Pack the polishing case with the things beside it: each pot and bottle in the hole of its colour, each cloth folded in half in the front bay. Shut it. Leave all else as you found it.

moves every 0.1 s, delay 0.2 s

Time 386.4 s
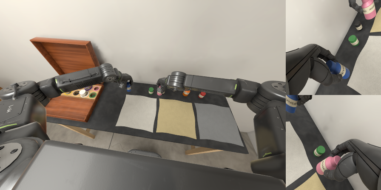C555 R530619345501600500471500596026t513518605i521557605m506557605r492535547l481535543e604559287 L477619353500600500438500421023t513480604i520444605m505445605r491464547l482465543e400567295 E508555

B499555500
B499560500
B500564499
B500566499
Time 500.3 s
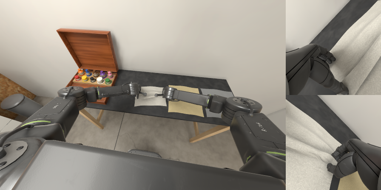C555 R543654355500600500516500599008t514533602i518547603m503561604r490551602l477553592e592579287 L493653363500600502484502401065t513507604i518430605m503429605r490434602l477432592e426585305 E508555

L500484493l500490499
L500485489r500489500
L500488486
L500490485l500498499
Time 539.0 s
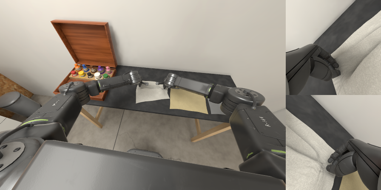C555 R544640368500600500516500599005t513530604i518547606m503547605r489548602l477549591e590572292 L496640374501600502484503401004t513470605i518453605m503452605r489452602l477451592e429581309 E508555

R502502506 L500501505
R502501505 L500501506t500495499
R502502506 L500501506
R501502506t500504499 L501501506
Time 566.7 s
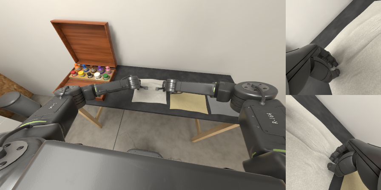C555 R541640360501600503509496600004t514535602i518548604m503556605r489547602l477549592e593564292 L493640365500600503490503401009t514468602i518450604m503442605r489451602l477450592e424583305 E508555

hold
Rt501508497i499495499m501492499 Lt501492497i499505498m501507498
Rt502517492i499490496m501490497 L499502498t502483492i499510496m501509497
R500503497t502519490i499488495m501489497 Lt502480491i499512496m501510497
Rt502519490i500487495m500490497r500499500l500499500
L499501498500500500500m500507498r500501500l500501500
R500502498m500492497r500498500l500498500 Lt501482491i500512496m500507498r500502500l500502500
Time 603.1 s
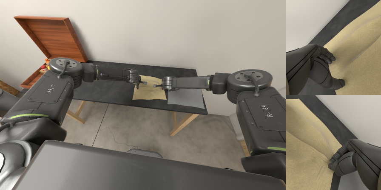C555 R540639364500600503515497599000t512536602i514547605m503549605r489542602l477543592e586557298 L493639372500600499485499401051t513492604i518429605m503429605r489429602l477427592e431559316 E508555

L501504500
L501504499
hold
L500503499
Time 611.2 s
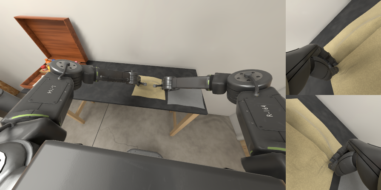C555 R540639364500600503515497599000t512537602i514548605m503549605r489542602l477543592e586557298 L493639372501600502485502401000t514462602i519452605m503450604r489454602l477453592e430560316 E508555

R501488498i503482492 L500488498r500501500l500501500
R500485498t504523488 L500486498m501506498
R500484498 L499484498r500501499
R500483499 L499483499
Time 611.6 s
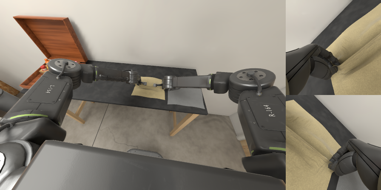C555 R540638364500600503515497599000t512536602i514548605m503548605r489541602l477543592e586555297 L493638371501600502485502401000t513459601i522454605m503450604r489455603l477454592e429559315 E508555

R500483499l500499500 L500482499r500501500
R500484499 L500483499
R500488499
R501493499 L500493499
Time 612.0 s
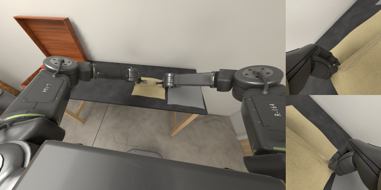C555 R539633364500600503515497599000t512537602i514548605m503548605r489541602l477543592e588552297 L493633371501600502485502401000t513459601i522454605m504449604r489456602l477455592e428557315 E508555

hold
hold
hold
R500496499 L500495499
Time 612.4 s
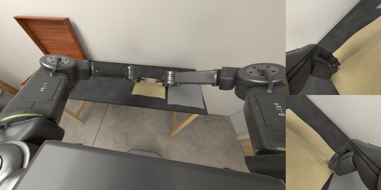C555 R540630364500600503515497599000t512537602i514548605m503548605r489541602l477542592e588551297 L493630372501600502485502401000t513459601i522454605m504449604r489456602l477455592e427555315 E508555

R500490499 L500490499e501492501
R500480499 L500479499500500501500
R500471498499500500500 L500470499
R500464498 L500463499499500501500
R500461498 L500459498
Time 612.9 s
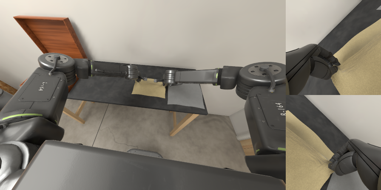C555 R539628364500600502515497599000t512537602i514548605m503548605r489541602l477542592e589549297 L493628371501600502485502401000t513459601i522454605m504449604r489456602l477455592e427553315 E508555

R499460496499500500500 L500459495
R499461493498499500500 L499460491498500501500t503482490e493477497
R498464487 L498463484e491477496
R498467480497499500500 L497468477498499501500e490478495
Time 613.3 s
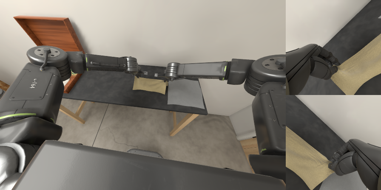C555 R539616363500600502515498599000t512537602i514548605m503548605r489541602l477542592e591543296 L493616371500600501485501401000t513459601i522454605m504449604r489456602l477455592e425547315 E508555

R497474472 L496475470497499501500
R497480467497500500500 L496481465
R496485463497500501500 L496486462497500500500
R496487462497500501500 L496489460497500500500l500501500
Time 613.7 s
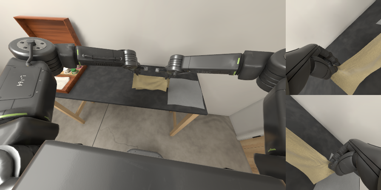C555 R539606358500600499514501599000t512537602i514548605m503548605r489541602l477542592e594536293 L493606366499600499486499401000t513459601i522454605m504449605r489456602l477455592e422540314 E508555

R496489461497499501500 L495490460
R495490462497499500500e508489492 L495490460497499501500e490491494
R496491464497499500500e506489493 L495491463497499501500e493486494
R496492468 L496492466e496481495
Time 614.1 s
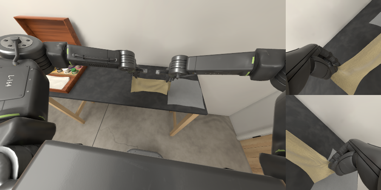C555 R537602347499600497514503599000t512537602i514548605m503548605r489541602l477542592e598533290 L491602354499600497486497401000t513459601i522454605m504449605r489456602l477455592e417538311 E508555

R497494475498500500500 L497494473e498484496
R498495482498500500500 L498495481498500500500
R499497489 L499497489
hold
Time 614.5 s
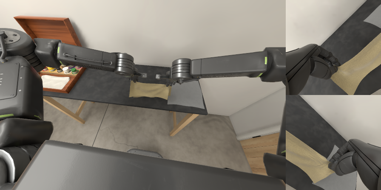C555 R536599337499600495513505599000t512537602i514548605m503548605r489541602l477542592e600529288 L490599343499600495487495401000t513459601i522454605m504449605r489456602l477456592e415533310 E508555

hold
hold
hold
hold
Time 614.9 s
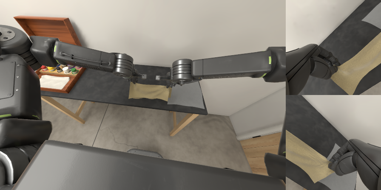C555 R536599335499600493513507599000t512537602i514548605m503548605r489541602l477542592e600529287 L490599341499600493487493401000t513459601i522454605m504449605r489456602l477456592e414532309 E508555

hold
hold
hold
hold
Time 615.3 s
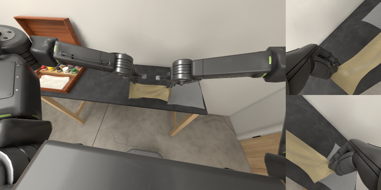C555 R536599335499600493513507599000t512537602i514548605m503548605r489541602l477542592e600529287 L490599341499600493487493401000t513459601i522454605m504449605r489456602l477456592e414532309 E508555

hold
B500503500
B499508500
B499514500
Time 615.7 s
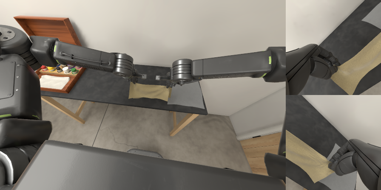C555 R536599335499600493513507599000t512537602i514548605m503548605r489541602l477542592e600529287 L490599341499600493487493401000t513459601i522454605m504449605r489456602l477456592e414532309 E508555

B499520500
B498526500
B498531501
B497536501
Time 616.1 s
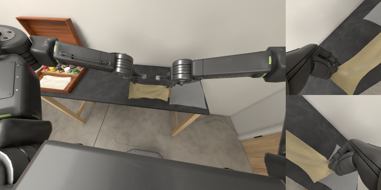C555 R535599335499600493513507599000t512537602i514548605m503548605r489541602l477542592e599529288 L489598341499600493487493401000t513459601i522454605m504449605r489456602l477456592e414532309 E508555

B497541501
B497546500
B497550500
B496554501
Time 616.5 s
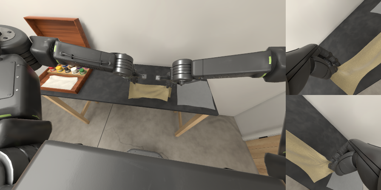C555 R536599335499600493513507599000t512537602i514548605m503548605r489541602l477542592e600529287 L490599341499600493487493401000t513459601i522454605m504449605r489456602l477456592e414532309 E508555

B495558501
B496561501
B496564500
B495567501
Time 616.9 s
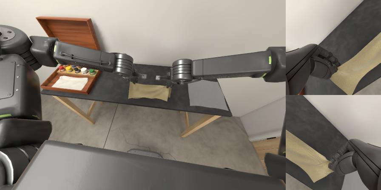C555 R536599335499600493513507599000t512537602i514548605m503548605r489541602l477542592e600529287 L490599341499600493487493401000t513459601i522454605m504449605r489456602l477456592e414532309 E508555

B495570501
B495571501
B495573501
B494574501
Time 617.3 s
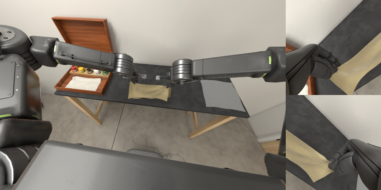C555 R536599335499600493513507599000t512537602i514548605m503548605r489541602l477542592e600529287 L490599341499600493487493401000t513459601i522454605m504449605r489456602l477456592e414532309 E508555

B495574501
B495574501
B495574501
B494573501
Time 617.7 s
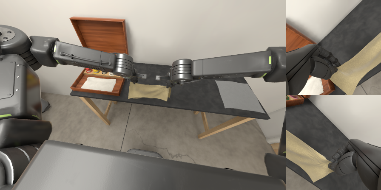C555 R536599335499600493513507599000t512537602i514548605m503548605r489541602l477542592e600529287 L490599341499600493487493401000t513459601i522454605m504449605r489456602l477456592e415532309 E508555

B495571501
L500499498 B495569501
B495568501
B495565501
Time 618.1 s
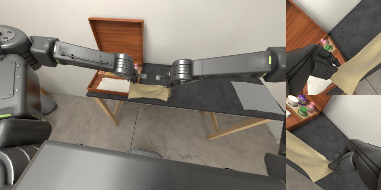C555 R536599335499600493513507599000t512537602i514548605m503548605r489541602l477542592e601529287 L490599341499600493487493401000t513459601i522454605m504449605r489456602l477456592e415532309 E508555

B496562500
B496559500
B496555501
B496551501
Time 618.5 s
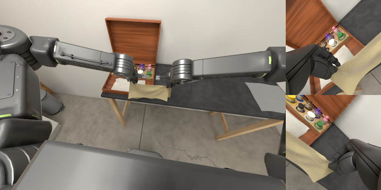C555 R536599335499600493513507599000t512537602i514548605m503548605r489541602l477542592e601529287 L490599341499600493487493401000t513459601i522454605m504449605r489456602l477456592e415532309 E508555

B497546501
B497542500
B497537500
B498532500
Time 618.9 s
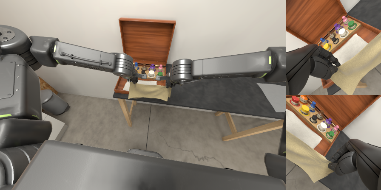C555 R536599335499600493513507599000t512537602i514548605m503548605r489541602l477542592e601529287 L490599341499600493487493401000t513459601i522454605m504449605r489456602l477456592e415532309 E508555

B498526501
B499521501
B499515500
B499510500
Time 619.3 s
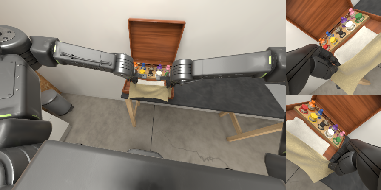C555 R536599335499600493513507599000t512537602i514548605m503548605r489541602l477542592e601529287 L490599341499600493487493401000t513459601i522454605m504449605r489456602l477456592e415532309 E508555

hold
hold
hold
hold
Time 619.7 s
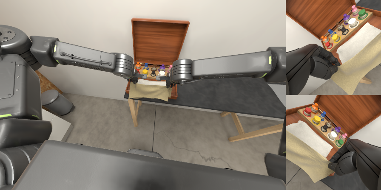C555 R536599335499600493513507599000t512537602i514548605m503548605r489541602l477542592e601529287 L490599341499600493487493401000t513459601i522454605m504449605r489456602l477456592e415532309 E508555

hold
hold
hold
hold
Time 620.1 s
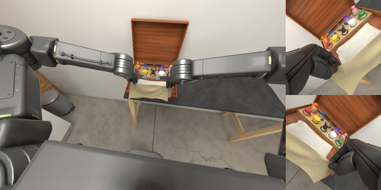C555 R536599335499600493513507599000t512537602i514548605m503548605r489541602l477542592e600529287 L490599341499600493487493401000t513459601i522454605m504449605r489456602l477456592e414532309 E508555

hold
R500502500 L500502500
R500506501499500500500 L501506501
R501513503498501500500 L501512504499501500500
R502518505 L502518507498501500500
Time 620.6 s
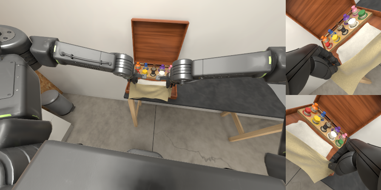C555 R536599335499600493513507599000t512537602i514548605m503548605r489541602l477542592e600529287 L490599341499600493487493401000t513459601i522454605m504449605r489456602l477456592e414532309 E508555

R503522508498501501500 L502521510497502500500
R503523511498501501500 L502523513
R503521514498501501500 L503521516498501501500
R503519517498501500500 L503519518
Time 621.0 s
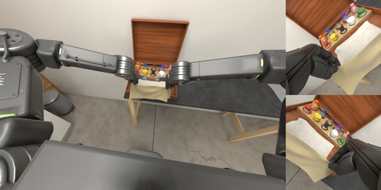C555 R536603336499600491514509599000t512537602i514548605m503548605r489541602l477542592e599532289 L490603343499600491486491401000t513458601i522454605m504449605r489456602l477456592e416535310 E508555

R503517519498500500500 L503517520498500500500
R504516521 L503516520
R504515522499500500500 L503515521499500500500e512507506
R504514522499500500500 L503514522499500500500e513506506
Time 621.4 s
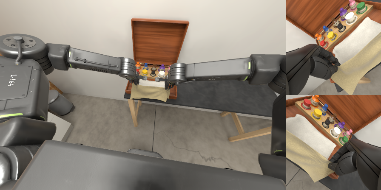C555 R537610341498599488515512598000t512537602i514548605m503548605r489541602l477542592e598536291 L491610348498599489485489402000t513458601i522454605m504449605r489456602l477456592e418538312 E508555

R504514522 L503514522m500507497
R503514522 L503514523
R503514522500500500500 L503514522500500500500
R503514522 L503514522500500500500
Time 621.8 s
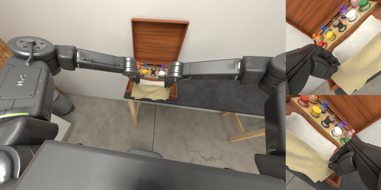C555 R538615349498599487515513598000t512537602i514548605m503548605r489541602l477542592e595539293 L492615355498599487485487402000t513458601i522454605m504449605r489456602l477456592e422541314 E508555

R504514522 L503514522
R504514522500500500500 L503514522
R504513522 L503513522
R503514522 L503513522
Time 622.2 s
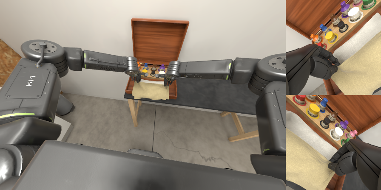C555 R539619356498599486515514598000t512537602i514548605m503548605r489541602l477542592e592542295 L493619362498599486485486402000t513458601i522454605m503449605r489456602l477456592e426544315 E508555

R503513522 L503513523
R503513522 L503513523
R504512522 L503513523e520510504
R504513522 L504513523
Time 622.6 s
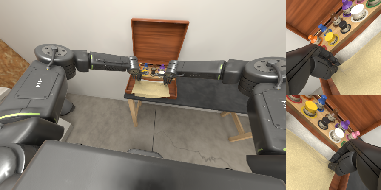C555 R540624363498599486515514598000t512537602i514548605m503548605r489541602l477542592e588546297 L494624370498599486485486402000t513458601i522454605m503449605r489456602l477456592e431548317 E508555

R504512523 L503512523
R503513522 L503512522
R503513519 L503513519
R502514515 L502513515
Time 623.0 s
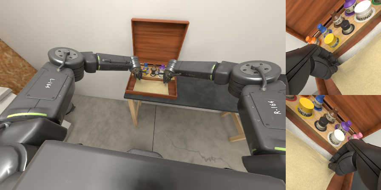C555 R541628370498599486515515598000t512537602i514548605m503548605r489541602l477542592e583551299 L495628377498599486485486402000t513458601i522454605m503449605r489456602l477456592e437551318 E508555

R502511510 L502512510
R501509505 L501509506
hold
R500502500
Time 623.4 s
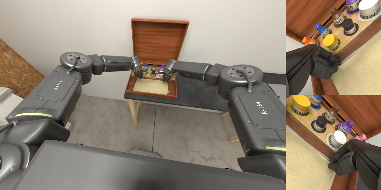C555 R542633376498599486515514598000t512537602i514548605m503548605r489541602l477542592e578555300 L496632383498599486485486402000t513458601i522454605m503449605r489456602l477456592e442556318 E508555

hold
hold
hold
Rt504522488
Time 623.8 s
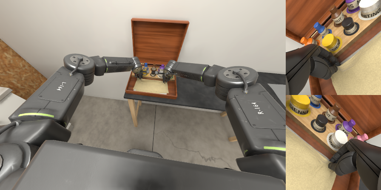C555 R542634377498599486515514598000t512537602i514548605m503548605r489541602l477542592e577556301 L496634384498599487485486402000t513458601i522454605m503449605r489456602l477456592e443557318 E508555

Rt503515493i503487495m501496498r500503500l499504500 Lt502490495i495510495m500504498r500497500l500497500
Rt502499499i504498498m501502499r500508500l499508500 Lt501506501i496499499m500499500r500492500l500493500
Rt501488502i502506500m501507500r500511500l500513500 Lt500517504i497492500m500496501r501493499l500489500
Rt499486502i501508500m500507500r500508500 Lt502519504i498491500m501496501r500492500l500492500
Rt499487502r500507500 Lt501515503r500494500l500494500
Rt500495501m500502500l501503500 Lt500506501
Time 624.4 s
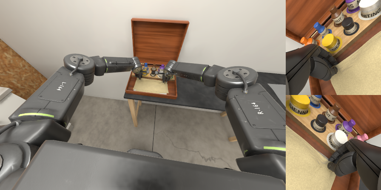C555 R542634377498599486515514598003t513534602i517548605m504551605r489548602l476550592e577557301 L496634384498599487485486402002t512464602i519452605m503448605r489450602l476449592e443557318 E508555

Ri500501500r500503500 Lt500501500i500499500
hold
Rt500501500
R500499499 L500499499
